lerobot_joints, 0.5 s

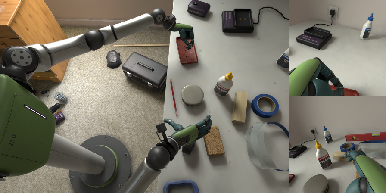R joints 46 15 -46 88 41 -45 64, 647 81 145, 6 80 -59, 100 0 10, 96, tips 15 -36 106, 21 130 107, 4 131 108, -13 131 104, -31 125 83. L joints 44 44 -16 52 73 -50 19, 714 497 78, 33 -60 -73, -87 -50 1, 0, tips 15 -41 124, 17 -52 126, 6 -45 62, -10 -42 56, -22 -42 51. Camera 547 -175 903, -8 42 -90, 100 -1 -9
{"right_j1.pos": 46.2, "right_j2.pos": 15.4, "right_j3.pos": -46.1, "right_j4.pos": 87.8, "right_j5.pos": 40.9, "right_j6.pos": -44.5, "right_j7.pos": 64.2, "right_grip.pos": 100, "right_thumb_x.pos": 15.4, "right_thumb_y.pos": -36.2, "right_thumb_z.pos": 105.7, "right_index_x.pos": 21.1, "right_index_y.pos": 130.2, "right_index_z.pos": 106.7, "right_middle_x.pos": 3.8, "right_middle_y.pos": 130.6, "right_middle_z.pos": 108.4, "right_ring_x.pos": -12.7, "right_ring_y.pos": 131.1, "right_ring_z.pos": 104.4, "right_little_x.pos": -30.7, "right_little_y.pos": 125.1, "right_little_z.pos": 83.3, "left_j1.pos": 43.6, "left_j2.pos": 44.3, "left_j3.pos": -15.9, "left_j4.pos": 52.0, "left_j5.pos": 73.5, "left_j6.pos": -49.5, "left_j7.pos": 19.0, "left_grip.pos": 0, "left_thumb_x.pos": 14.8, "left_thumb_y.pos": -41.0, "left_thumb_z.pos": 124.0, "left_index_x.pos": 16.7, "left_index_y.pos": -52.4, "left_index_z.pos": 125.6, "left_middle_x.pos": 6.2, "left_middle_y.pos": -45.3, "left_middle_z.pos": 62.4, "left_ring_x.pos": -10.5, "left_ring_y.pos": -42.3, "left_ring_z.pos": 56.0, "left_little_x.pos": -22.2, "left_little_y.pos": -42.2, "left_little_z.pos": 50.8}

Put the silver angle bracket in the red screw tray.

{"right_j1.pos": 51.2, "right_j2.pos": 4.9, "right_j3.pos": -52.7, "right_j4.pos": 68.9, "right_j5.pos": 39.5, "right_j6.pos": -40.2, "right_j7.pos": 58.7, "right_grip.pos": 100, "right_thumb_x.pos": 14.6, "right_thumb_y.pos": -36.2, "right_thumb_z.pos": 106.2, "right_index_x.pos": 21.1, "right_index_y.pos": 130.2, "right_index_z.pos": 106.7, "right_middle_x.pos": 3.8, "right_middle_y.pos": 130.7, "right_middle_z.pos": 108.4, "right_ring_x.pos": -12.6, "right_ring_y.pos": 130.4, "right_ring_z.pos": 104.1, "right_little_x.pos": -30.8, "right_little_y.pos": 125.9, "right_little_z.pos": 83.2, "left_j1.pos": 44.5, "left_j2.pos": 41.5, "left_j3.pos": -14.6, "left_j4.pos": 43.1, "left_j5.pos": 76.1, "left_j6.pos": -47.1, "left_j7.pos": 9.2, "left_grip.pos": 0, "left_thumb_x.pos": 16.7, "left_thumb_y.pos": -52.1, "left_thumb_z.pos": 120.2, "left_index_x.pos": 18.3, "left_index_y.pos": -41.3, "left_index_z.pos": 121.1, "left_middle_x.pos": 6.2, "left_middle_y.pos": -44.5, "left_middle_z.pos": 62.8, "left_ring_x.pos": -10.2, "left_ring_y.pos": -42.1, "left_ring_z.pos": 56.4, "left_little_x.pos": -21.7, "left_little_y.pos": -41.8, "left_little_z.pos": 50.9}
